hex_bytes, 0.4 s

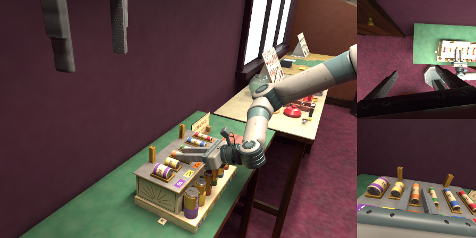R 34 523 815, -81 34 48, 51 0 86, 34. L -123 89 415, 0 100 0, 34 0 94, 128. Base. Camera 673, 2 43 90, 100 -4 0

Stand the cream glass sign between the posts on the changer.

A7C92B7146FC71B87CBBF800800800800800800000800800800
